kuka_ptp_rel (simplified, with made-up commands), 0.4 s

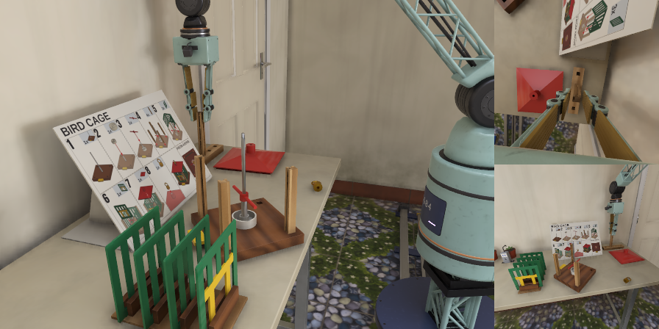R joints 14 37 86 0 57 -80, 850 -207 169, 0 0 -100, 91 -41 0, 33. Torso joints 32. Base. Camera 767 1031 475, -5 -93 -37, -100 6 -1

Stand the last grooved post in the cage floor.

PTP_REL {A1 0.00, A2 0.03, A3 -0.04, A4 -0.01, A5 0.04, A6 -0.31}
GRIP(0.2)
